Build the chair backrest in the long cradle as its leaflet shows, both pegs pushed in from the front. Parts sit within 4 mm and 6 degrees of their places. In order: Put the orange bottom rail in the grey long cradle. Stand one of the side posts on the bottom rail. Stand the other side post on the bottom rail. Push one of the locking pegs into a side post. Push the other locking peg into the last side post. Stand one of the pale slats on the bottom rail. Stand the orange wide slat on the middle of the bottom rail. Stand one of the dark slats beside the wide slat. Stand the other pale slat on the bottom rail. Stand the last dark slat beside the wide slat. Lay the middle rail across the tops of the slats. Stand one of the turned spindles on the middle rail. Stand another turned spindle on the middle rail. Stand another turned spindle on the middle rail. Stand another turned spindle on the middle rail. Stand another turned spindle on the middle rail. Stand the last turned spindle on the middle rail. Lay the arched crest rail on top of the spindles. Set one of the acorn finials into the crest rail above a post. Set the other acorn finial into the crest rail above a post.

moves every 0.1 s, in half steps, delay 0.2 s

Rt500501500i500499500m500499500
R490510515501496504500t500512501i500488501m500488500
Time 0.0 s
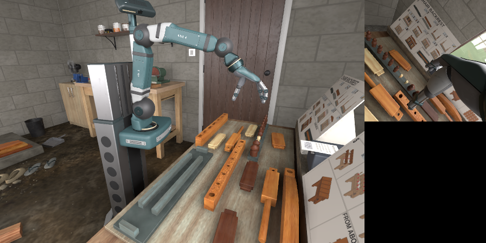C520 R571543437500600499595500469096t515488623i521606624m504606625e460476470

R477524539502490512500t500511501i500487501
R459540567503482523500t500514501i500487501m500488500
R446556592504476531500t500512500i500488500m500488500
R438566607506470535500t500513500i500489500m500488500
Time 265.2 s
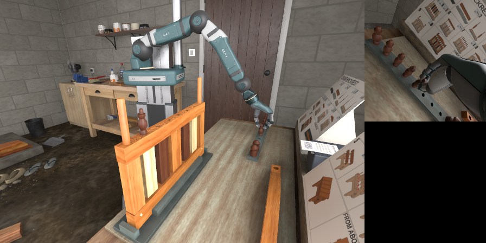C520 R601584461500600500594500465013t515531625i521559626m504559625e523462486

Rt501509497i500494498m500496498
hold
Rt500508498
hold
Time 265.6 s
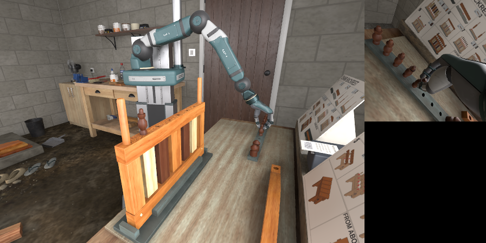C520 R601584461500600500594500465011t516533624i521559625m504558625e523462486

hold
R496468497500502500500
R487438490502504500500
R457428462504514501500t500510497i499494498m501496499
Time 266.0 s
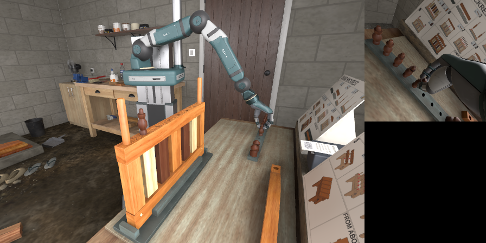C520 R601584461500600500594500465010t516533624i521559625m504558625e522460486

R424436432506524501500
R408440415508532499500
R403440411508534499500t500511497i500493498m500495498
R401440410508534501500t500512496i500492497
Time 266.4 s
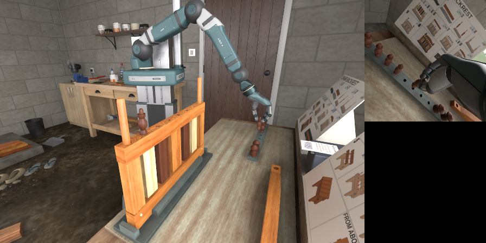C520 R591570451500600503589501454011t516533624i521559625m504558626e513445482

R401440408508534501500t500513496
R401442406508536499500
R399442406508536499500m501494497
R397442408508538499500
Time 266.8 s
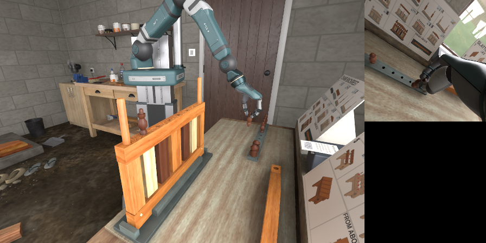C520 R571557433503600509574504433010t515534624i522558625m504558626e499433476

R397440408508538499500
R397442408508536499500
R397442406506536499500
R397444406504534499500
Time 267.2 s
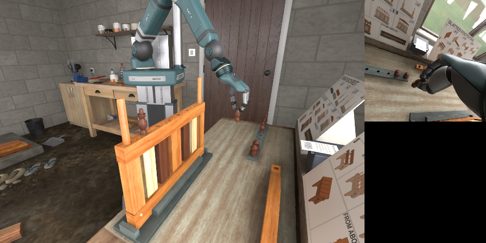C520 R550544415508599513553507416010t515534624i522558625m504558625e485425473

R395446408502530500500
R393450409500524502500
R391452409496518503500
R391456409493512507500
